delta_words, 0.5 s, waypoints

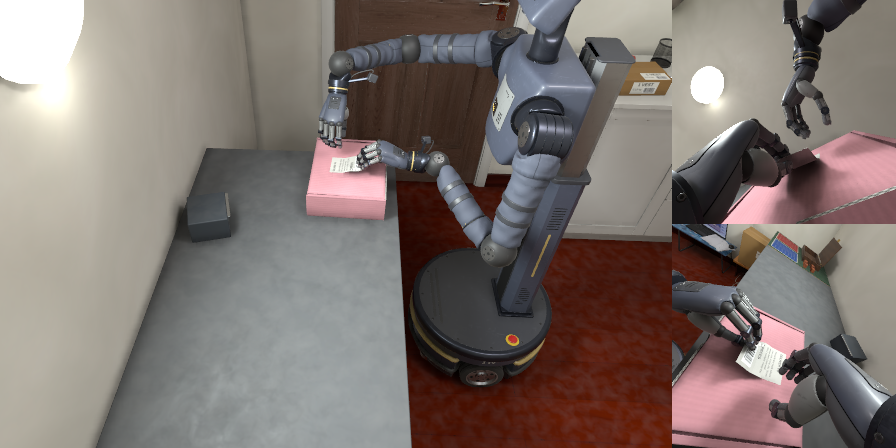R 23 939 1326, 10 99 3, -30 6 -95, 39, tips 15 20 124, 21 74 125, 4 74 125, -12 74 122, -28 76 109. L 89 966 1255, -81 56 17, 57 82 3, 0, tips 15 -43 123, 20 -54 124, 4 -55 125, -12 -50 121, -28 -52 109. Base. Camera 1879, 1 70 71, 100 -1 0

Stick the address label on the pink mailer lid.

R down 27 near 29 tipaway 2 ccw 6 tipright 3 open 1t500501500i500499500m500499500r500499500l501499500 L right 0t500495498i500506497m500504497r500500499l500499500 B500500500
